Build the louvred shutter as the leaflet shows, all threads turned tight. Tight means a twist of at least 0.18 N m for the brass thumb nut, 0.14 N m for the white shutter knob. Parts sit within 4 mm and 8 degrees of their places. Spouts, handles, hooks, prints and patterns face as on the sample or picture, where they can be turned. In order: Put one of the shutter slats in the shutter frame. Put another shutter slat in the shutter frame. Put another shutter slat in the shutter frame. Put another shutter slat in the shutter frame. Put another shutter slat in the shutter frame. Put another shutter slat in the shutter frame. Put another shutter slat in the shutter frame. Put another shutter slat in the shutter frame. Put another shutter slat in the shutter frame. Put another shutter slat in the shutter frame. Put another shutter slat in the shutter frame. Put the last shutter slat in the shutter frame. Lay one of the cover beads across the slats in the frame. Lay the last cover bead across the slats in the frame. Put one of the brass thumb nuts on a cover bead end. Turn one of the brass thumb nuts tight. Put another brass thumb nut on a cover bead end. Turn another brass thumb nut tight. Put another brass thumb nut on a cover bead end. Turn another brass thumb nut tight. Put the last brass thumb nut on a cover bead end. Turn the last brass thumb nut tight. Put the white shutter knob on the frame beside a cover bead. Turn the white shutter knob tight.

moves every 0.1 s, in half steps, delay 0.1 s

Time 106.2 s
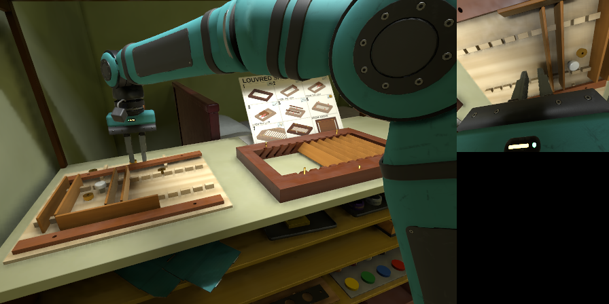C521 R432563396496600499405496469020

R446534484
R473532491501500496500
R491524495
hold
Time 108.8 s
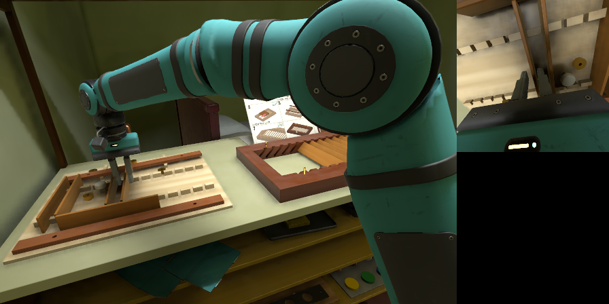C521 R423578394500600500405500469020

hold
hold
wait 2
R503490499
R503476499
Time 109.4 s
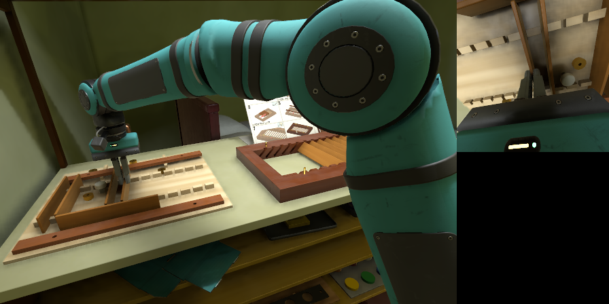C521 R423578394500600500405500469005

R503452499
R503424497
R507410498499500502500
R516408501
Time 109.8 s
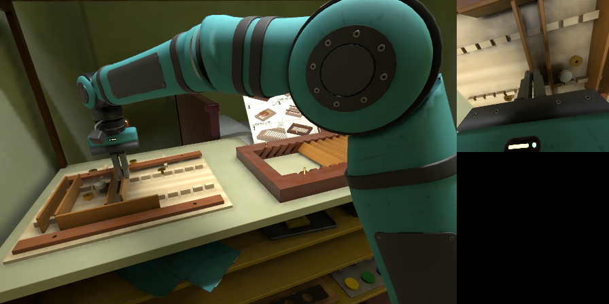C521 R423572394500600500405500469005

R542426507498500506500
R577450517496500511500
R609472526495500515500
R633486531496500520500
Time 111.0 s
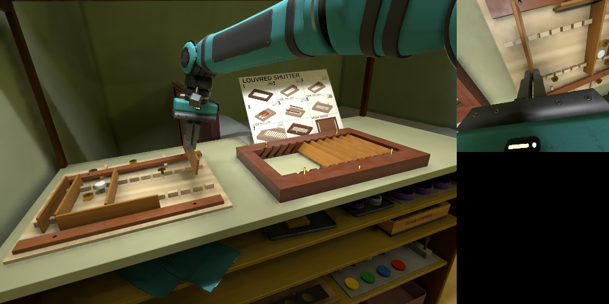C521 R472560406476597492408475470005

R644502534496500520500
R644502535496500520500
R645500533494500519500
R645500533494500519500
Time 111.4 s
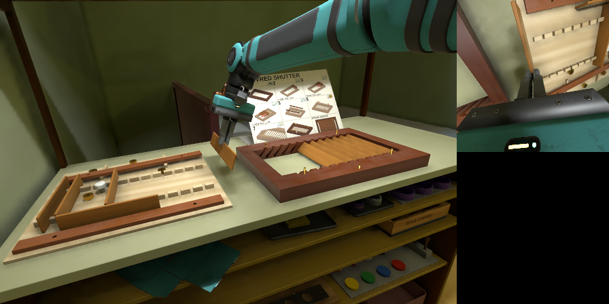C521 R494561412465593489411464471005

R645500533494502519500
R647502533494502519500
R644502534494500517500
R645502534495500517500
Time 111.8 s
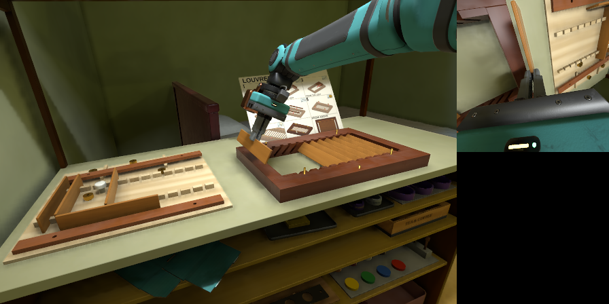C521 R517561417455588486416453473005

R644502536494500519500
R645500534494500519500
R645502534494500519500
R645502534494500519500
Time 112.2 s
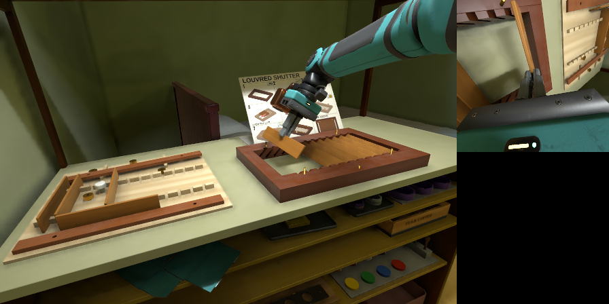C521 R540562423446583483421444475005

R639500532494500519500
R633500532493500517500
R615504527493500515500
R594510522494500513500
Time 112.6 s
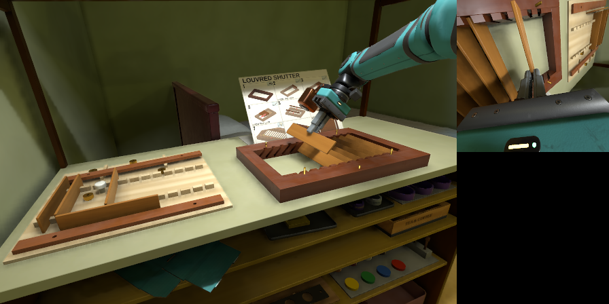C521 R563562429438576481428435477005

R563520514497500510500
R528532505
R501536496499500504500
R488532492
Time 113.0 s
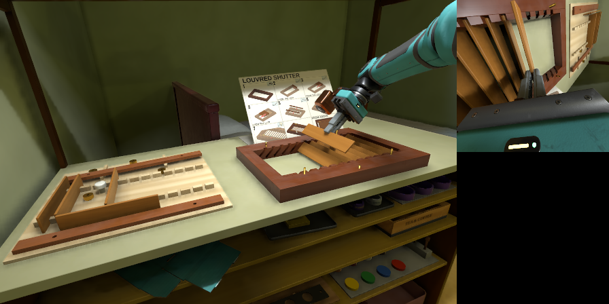C521 R575565432433571479432430479005

R485522493
hold
R494504498
hold
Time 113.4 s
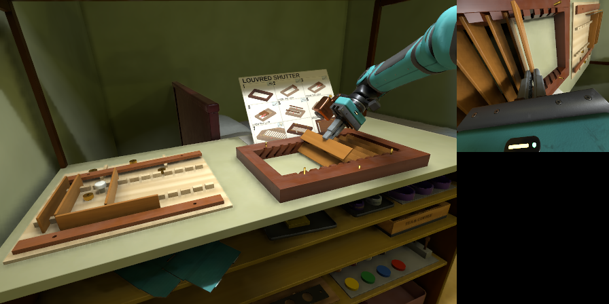C521 R574569431432570479433429479005

hold
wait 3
R497498497
hold
hold
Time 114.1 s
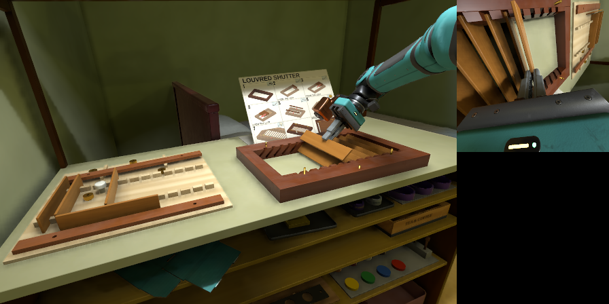C521 R573570431432571479433429479005

R493500496
R489504495
R485508493501500498500
R483512493
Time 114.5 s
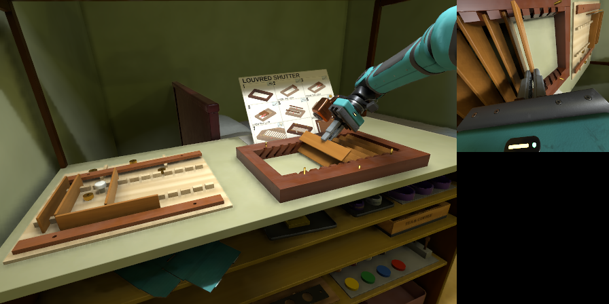C521 R572570431432570479433429479005

R481516492
R480518492
R476522490
R472524489
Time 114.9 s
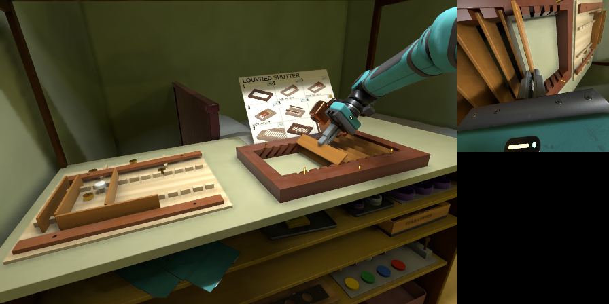C521 R570573430433571479432430479005

R469526490
R469526490
R474524490
R478520491
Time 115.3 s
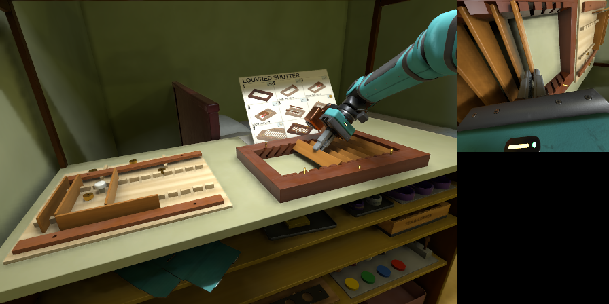C521 R565578429433571479432430479005

hold
hold
R497500497
hold
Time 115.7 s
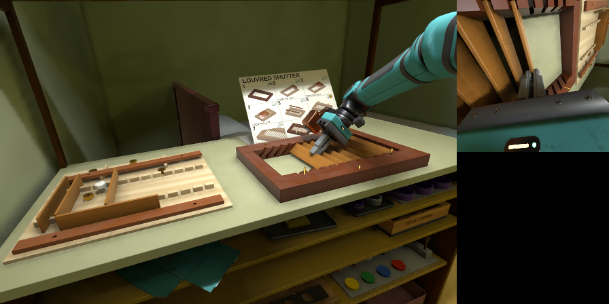C521 R563580428433571479432430479005

hold
R499498497500500500510
R499498497500500500505
hold
hold
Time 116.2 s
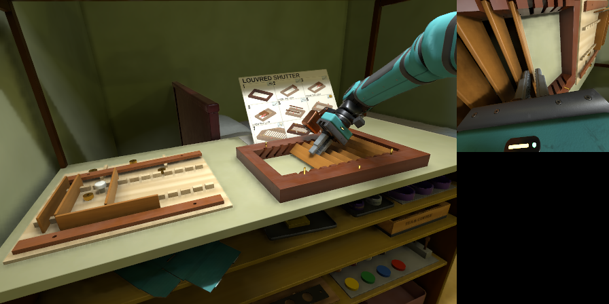C521 R563580428433571479432430479010

R504492501
R511484504
R517468505
R520452504
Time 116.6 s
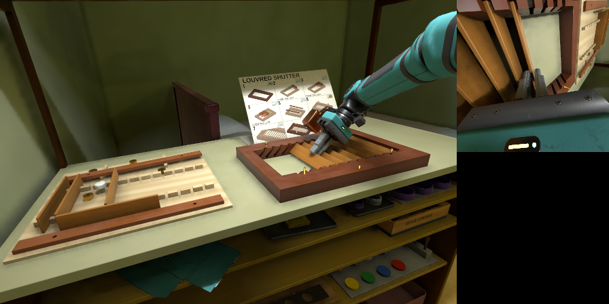C521 R564579428433571479432430479010

R506434500
R484420491501502498500
R450424478497508495510
R419442464495518490500
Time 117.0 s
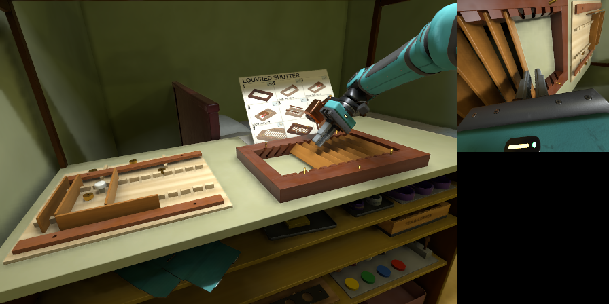C521 R564569428433571479432430479010

R395466454492528485500
R380484446492536483500
R373492442492540480500
R371496441490540481500
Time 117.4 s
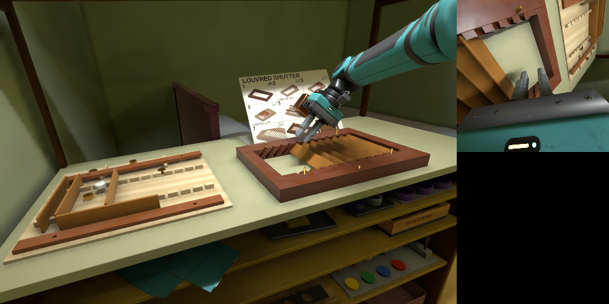C521 R548564421436576486424435493020

R371498440489540479500
R372498441490540480500
R371498439490542479500
R372496439491542479500
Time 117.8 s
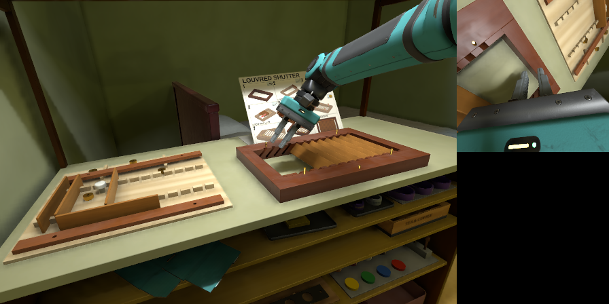C521 R528564412444582494418445514020

R373496438490542480500
R374496439490540480500
R372496439489540480500
R371496437490540480500
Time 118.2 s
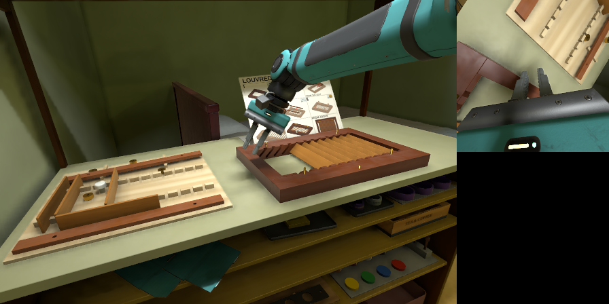C521 R507564403453588501418456536020

R372496438489542481500
R373496436490542481500
R374496436490542480500
R375496436489540481500
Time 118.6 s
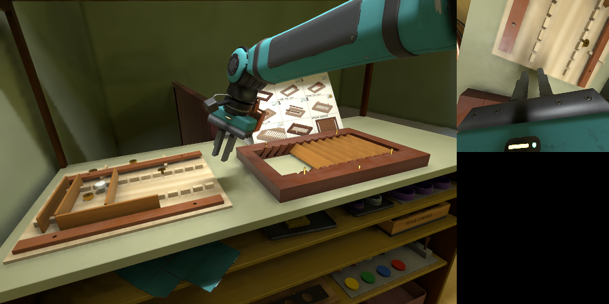C521 R487564393465593506424468556020

R374496436490540480500
R375494436489540481500
R374496436489540480500
R375496435488540481500
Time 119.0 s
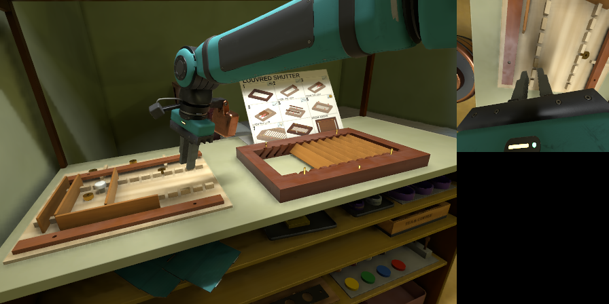C521 R466563383477597507435480573020

R375496435488540480500
R375496434487542480500
R377496435489540481500
R385500439490538482500
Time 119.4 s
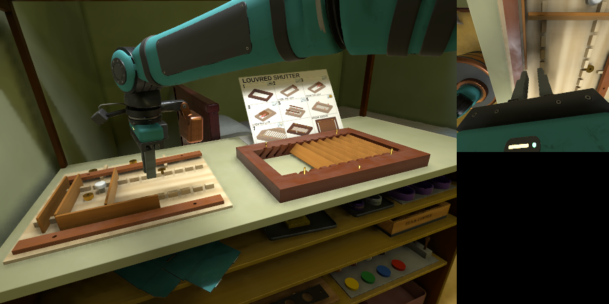C521 R446563373490599505452491587020

R403512448492530485500
R429526459492524488500
R455534473
R478532485497508497500
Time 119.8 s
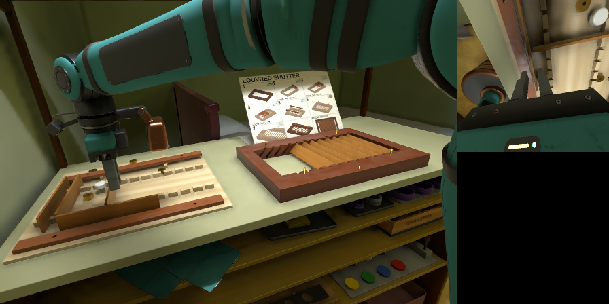C521 R431566365499600501467499594020

R492522493
hold
hold
hold
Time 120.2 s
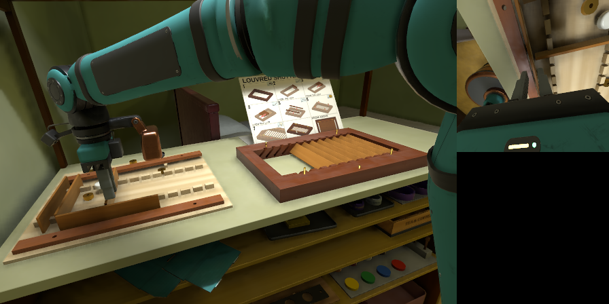C521 R429569364500600500469500595020

hold
R503498499
hold
R504498499
hold
R504498499
hold
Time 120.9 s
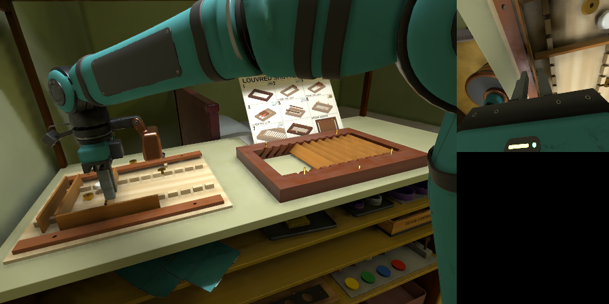C521 R429570364500600500469500595020

hold
R503506499
R503516499
R503530499
R503536499
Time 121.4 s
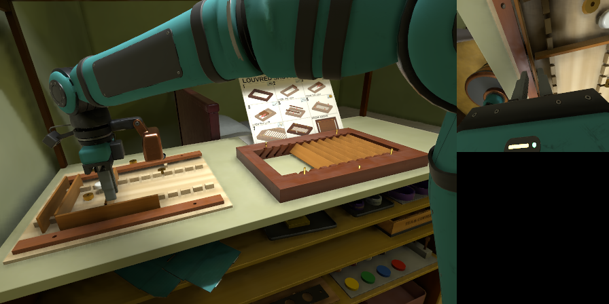C521 R429571364500600500469500595020

R503534499
R503526499
R501516498
hold
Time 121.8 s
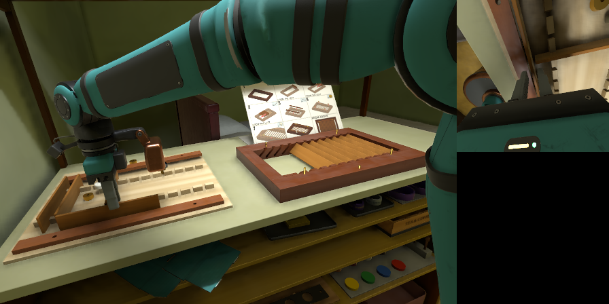C521 R429577365500600500469500595020

R501500498
hold
R503496499500500500480
hold
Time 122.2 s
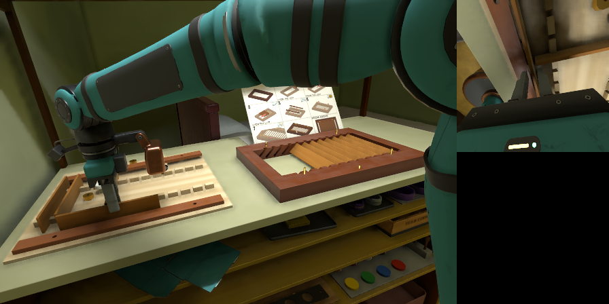C521 R429578365500600500469500595020

hold
hold
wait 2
R503490499
R503478499
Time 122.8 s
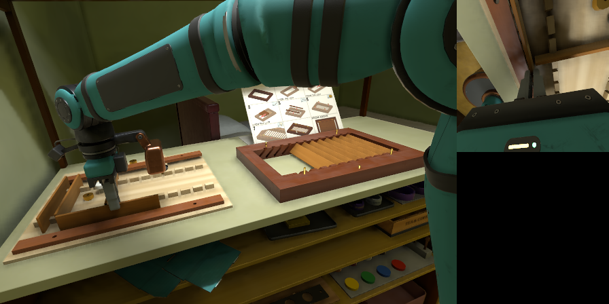C521 R429578365500600500469500595005

R503454499
R501426498
R506410500
R513410504501496503500
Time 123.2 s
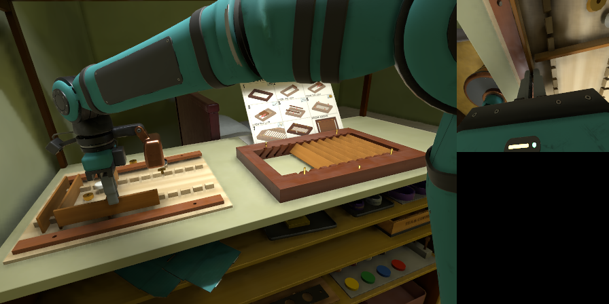C521 R429573365500600500469500595005

R537426516503490505500
R567448533504480512500
R598470548507472515500
R618486557510466519500
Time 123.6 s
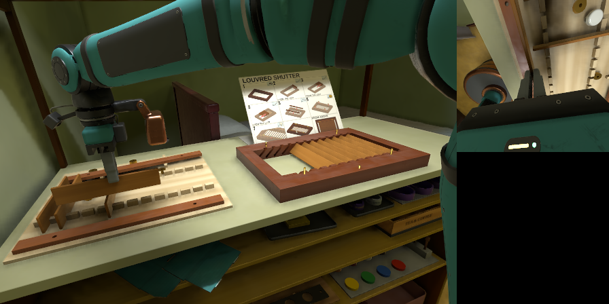C521 R433560367498600501465498594005

R628496563511462520500
R631500565513462519500
R631502565512460520500
R632502565513462520500
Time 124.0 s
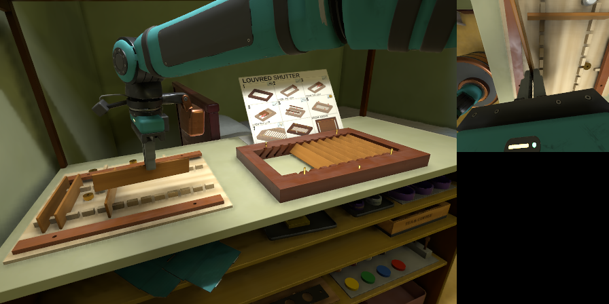C521 R452559377486599504448489585005

R631502564512460521500
R632502565512462520500
R631500563511462520500
R631502562512462520500
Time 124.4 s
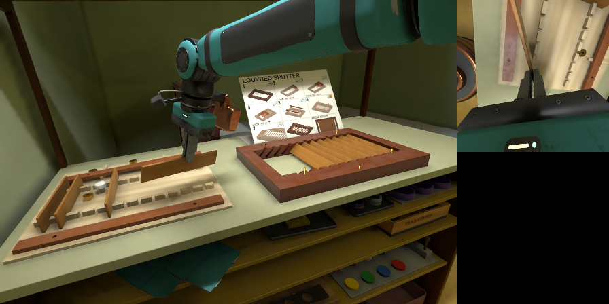C521 R473560387474596506433477570005

R633500562514460520500
R633502563513460521500
R633500562513460520500
R631500561511462519500
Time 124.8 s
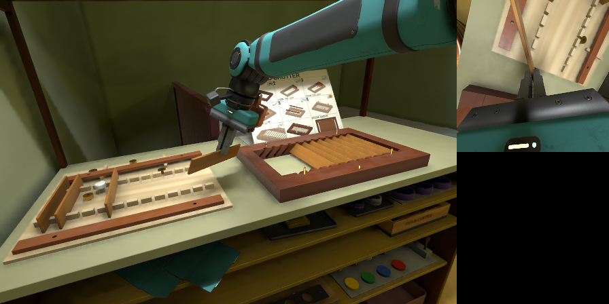C521 R493561397462592505422465553005

R630502561511462519500
R632502561510460519500
R633502562512460521500
R632500561513460521500
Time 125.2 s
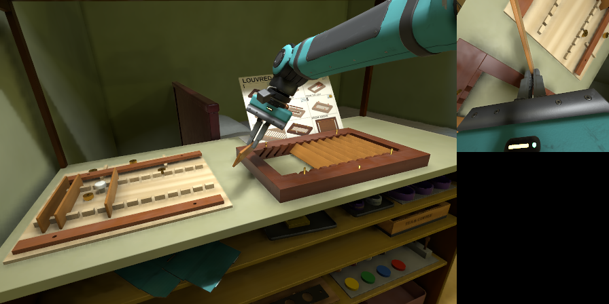C521 R514561407451587500418454533005

R632502559511460521500
R632500560512460520500
R632502559510460520500
R631502558511460521500
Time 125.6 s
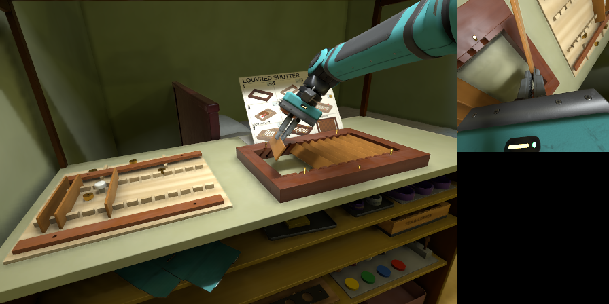C521 R535562417442581494419442511005

R629502556509462519500
R621502555510464518500
R606504546509468517500
R584510538509472513500
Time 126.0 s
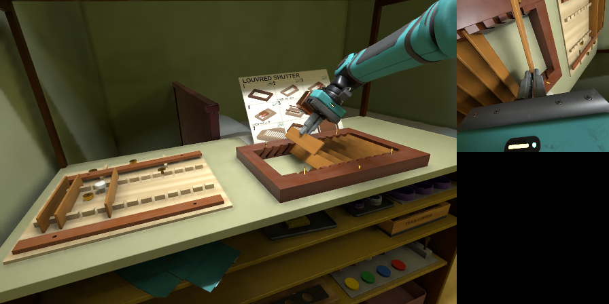C521 R556562427435575485426434491005

R555520524504480511500
R522532511503488507500
R498536499501494502500
R487532494
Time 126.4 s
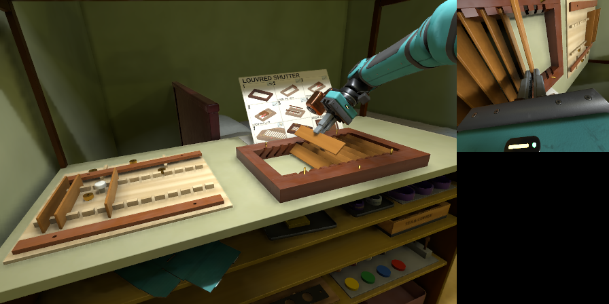C521 R567565432432571479432429480005

R487522494
hold
hold
hold
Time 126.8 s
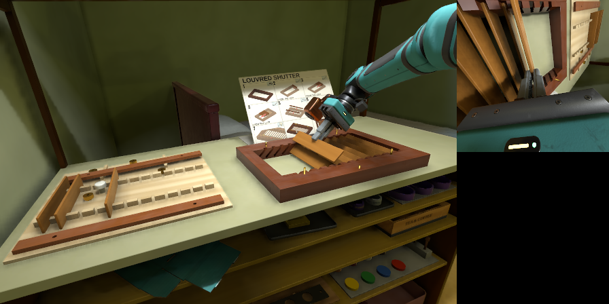C521 R565570432433571479433429478005

hold
hold
hold
R495496496
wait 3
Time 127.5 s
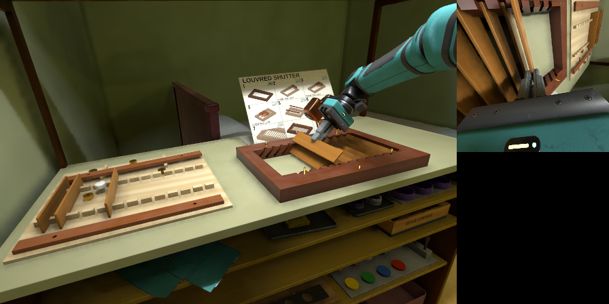C521 R565570432433571479432429479005

hold
R495502496
R491506495
R487510496
R485512495
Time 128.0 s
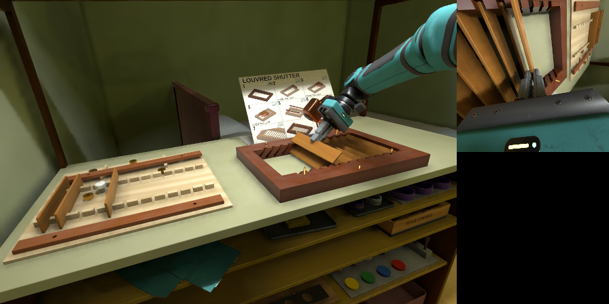C521 R564571431433571479432429479005

R483516495
R480518491
R476522490
R474524490
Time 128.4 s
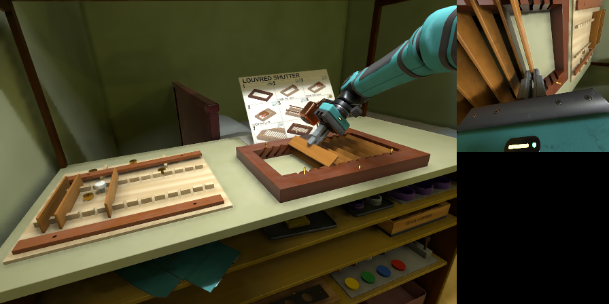C521 R561573431433571479432429479005

R472526489
R472526489
R474524490
R480518491
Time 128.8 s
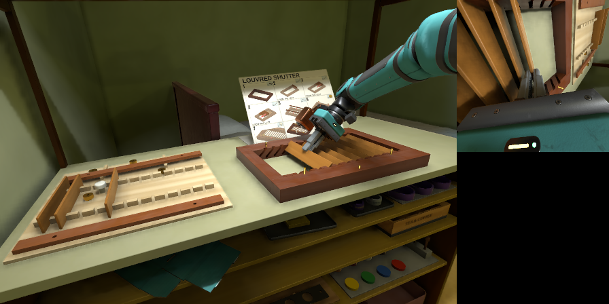C521 R557578429433571479433429479005

R487512494
hold
hold
hold
